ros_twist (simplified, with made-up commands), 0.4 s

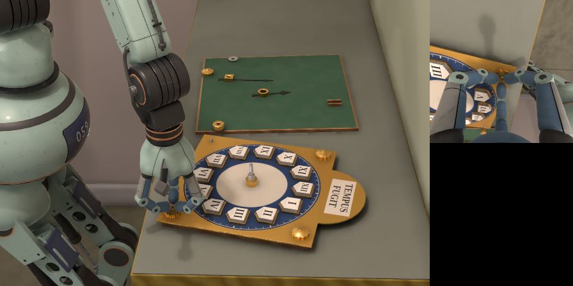R 347 -299 34, 0 1 -100, -92 38 1, 10, tips 0 -14 132, 11 7 132, -11 6 133. Base. Camera 597 -1147 781, -16 80 -57, 99 16 -5

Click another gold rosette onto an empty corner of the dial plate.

twist: {linear: {x: 0.000, y: 0.000, z: 0.000}, angular: {x: 0.00, y: 0.00, z: 0.00}}
gripper: {position: 0.000}
thumb: {thumb_x: 0.000, thumb_y: 0.014, thumb_z: 0.000}
index: {index_x: -0.013, index_y: -0.008, index_z: 0.000}
middle: {middle_x: 0.014, middle_y: -0.006, middle_z: -0.002}
cmd_vel: {linear: {x: 0.000, y: 0.000}, angular: {z: 0.000}}
